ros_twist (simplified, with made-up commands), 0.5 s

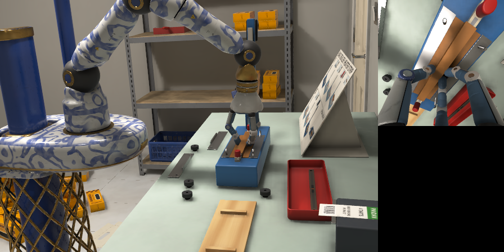R 560 -1 950, -6 1 -100, 100 2 -6, 17, tips 0 -21 147, 10 10 144, -11 10 144. Base. Camera 763 -1236 1367, -28 92 -28, 96 27 -7

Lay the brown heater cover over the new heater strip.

twist: {linear: {x: 0.000, y: 0.000, z: -0.001}, angular: {x: 0.00, y: 0.00, z: 0.00}}
gripper: {position: 0.034}
thumb: {thumb_x: 0.000, thumb_y: -0.031, thumb_z: 0.007}
index: {index_x: 0.028, index_y: 0.018, index_z: 0.008}
middle: {middle_x: -0.024, middle_y: 0.017, middle_z: 0.008}
cmd_vel: {linear: {x: 0.000, y: 0.000}, angular: {z: 0.000}}
